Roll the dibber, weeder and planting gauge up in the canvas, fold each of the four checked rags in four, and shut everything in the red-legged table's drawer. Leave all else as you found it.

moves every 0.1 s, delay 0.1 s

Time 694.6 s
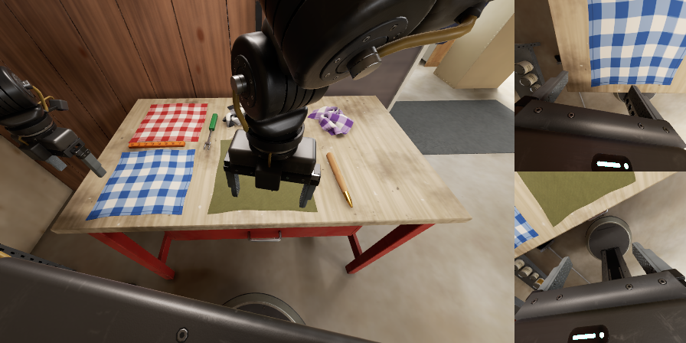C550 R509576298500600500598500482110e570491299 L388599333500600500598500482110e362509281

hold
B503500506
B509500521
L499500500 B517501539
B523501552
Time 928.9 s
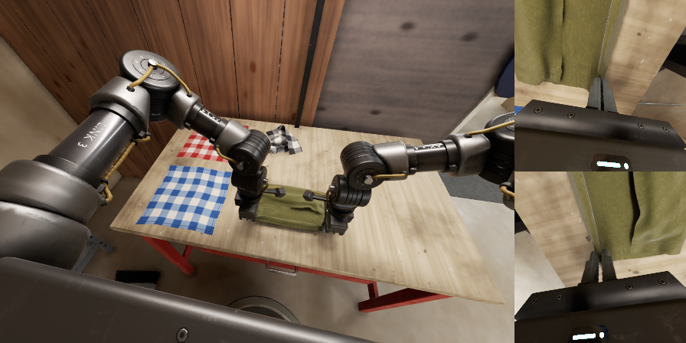C550 R559651318500600500518500598008e612553309 L499650327500600499483499402002e450545343

R501489506498500500500 L501488507498500501500e500487499
R501489506 L501488508
R502491507498500500500 L501490508498500500500
R502491509 L502491509498500500500
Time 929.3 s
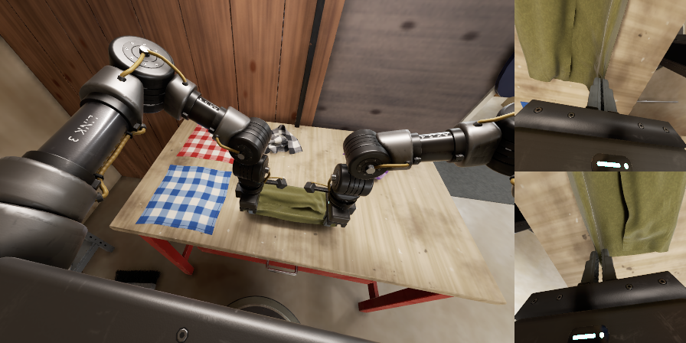C550 R559646320500600497518503598008e612549310 L499644330499600497483497402002e450540343

R501491510498500501500 L502491510498500500500
R501492509498500501500 L502491510
R502492509 L502491510498500501500
R502492509498500500500 L502492510
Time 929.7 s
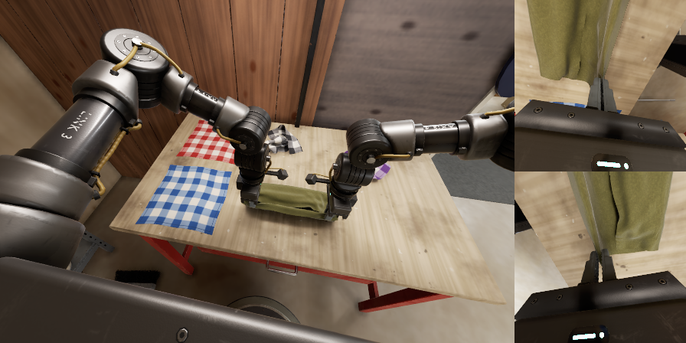C550 R560642324499600494518506598008e612546309 L500641334499600494483494402002e449538342

R502492510498500500500 L502492511498500500500
R502493510498500500500 L502493511498500500500
R502495511498500500500 L501494512498500500500
R502496511498500501500 L502495511498500500500
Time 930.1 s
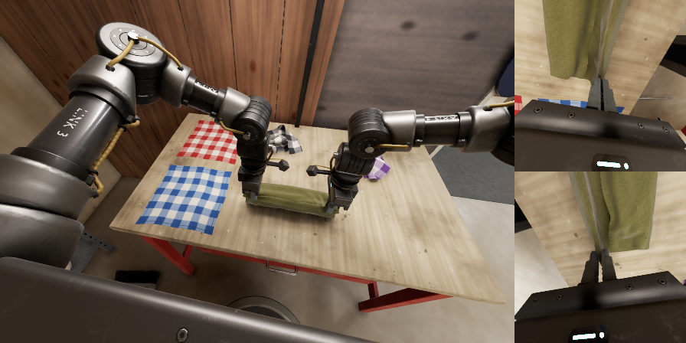C550 R561639328499600492518508598008e611544310 L501637338499600491483491402002e449536342

R502496511498500501500 L502496512498500501500
R502497511498500500500 L502497512498500501500
R502497512498500500500 L502498513498500501500
R502497512497500500500 L502498513497500500500
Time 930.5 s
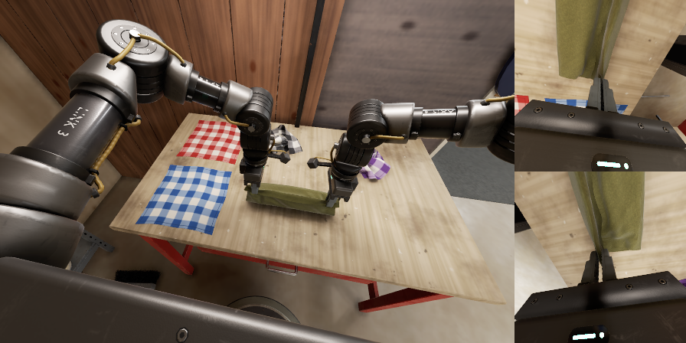C550 R562638333498599489518512598008e609544311 L502636344498599488483488402002e451536342

R502498511 L502498511
R502498509498500500500 L502498509498500500500
R501499506 L501499507
R501499504 L501499504
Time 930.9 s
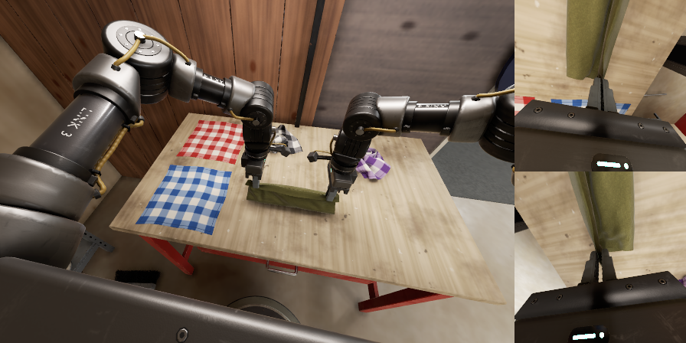C550 R563637337498599485518515597008e607543312 L503635348498599485483485403002e453536342

hold
hold
hold
R500500501499500500500 L500500502499500501500
R500500503498500501500 L500501504498500501500
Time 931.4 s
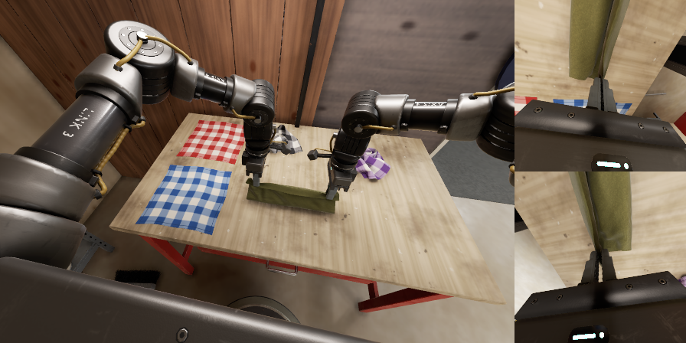C550 R563637338498599485518515597008e606543312 L503635349498599485483484403002e453536342

R501502506497500501500e492498503 L501502507497500501500
R502502510496500501500e486496505 L502502510496500501500
R502502512495500501500e483495506 L502503513495500501500
R502504513494500501500e481499507 L502504514494500501500
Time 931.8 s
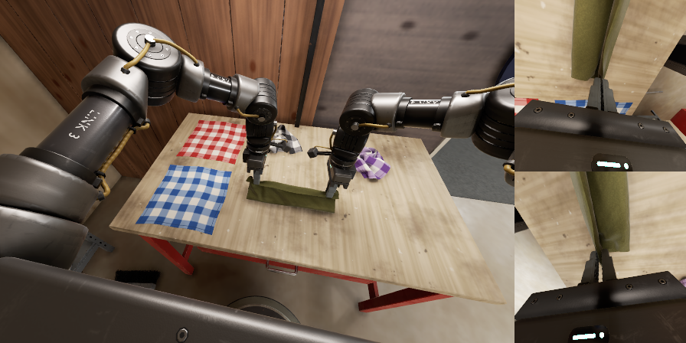C550 R563637341496598480518520596008e601542314 L503636352496598480483479404002e458538341

R502506513494500501500 L502506514494500501500
R502507513495500501500 L503507513494500501500
R503509512495500501500 L502510512495500501500
R503511510495500500500 L502512512496500501500
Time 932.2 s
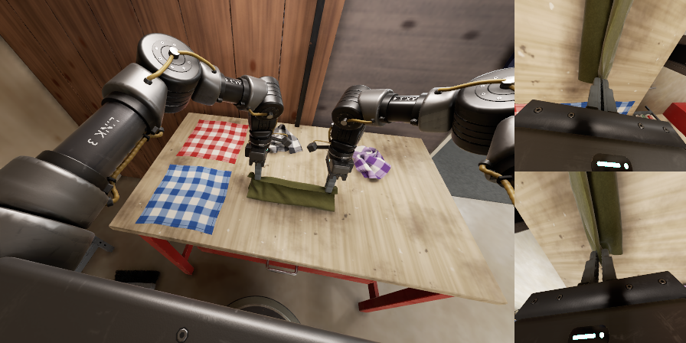C550 R564639346495596472517528594008e592544317 L504638358495596471483471406002e467542340

R502511510496500500500 L502513511497500501500
R501512509498500500500 L501514509497500501500
R501511507499500500500 L501513508
R501510505 L502511506
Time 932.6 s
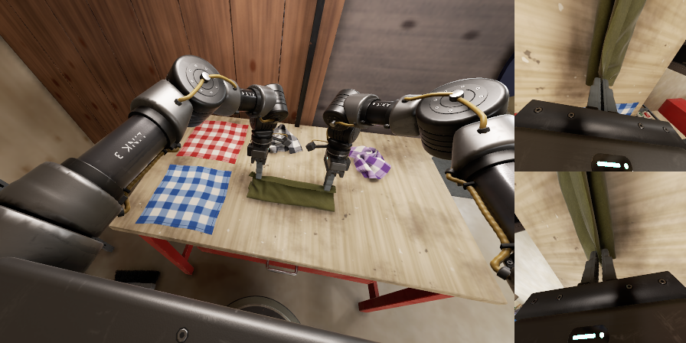C550 R565644350494594467517533593008e584550319 L505643362494594466484466407002e476550337

R501507503 L501508504
R500505502500500500500 L500505502
L500502501
L500501500
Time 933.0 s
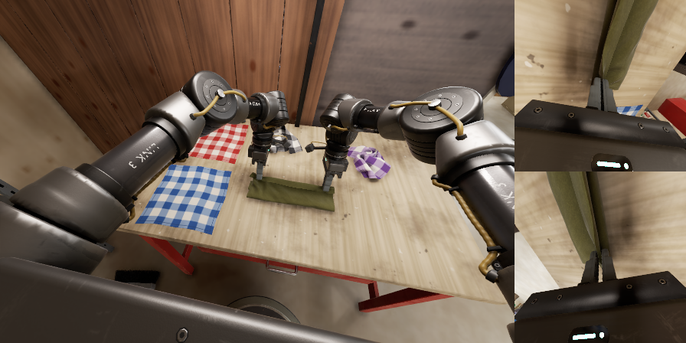C550 R565647352494594467517534593008e581552319 L505646364494594466484466407002e478553336

hold
hold
R501500500 L500501500
R500501501501500500500 L500502501501500499500
R500503502502500500500 L500503503
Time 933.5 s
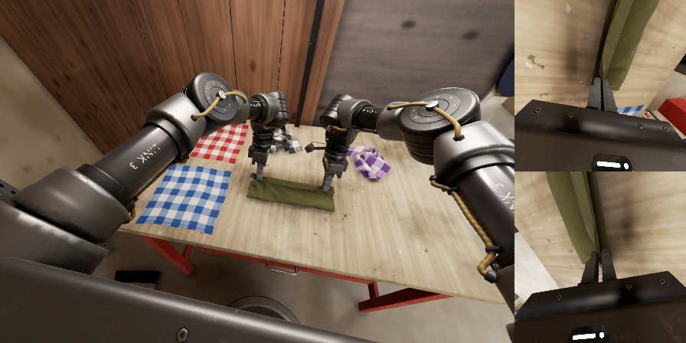C550 R565647352494594467517533593008e582552319 L506647364494594467484466407002e478553336

R500503503502500499500 L500503504502500499510
R501503504503500499500 L501503504503500500506
R501502504504500499504 L501502504504500500507
R501501503504500500500 L501502503504500499500
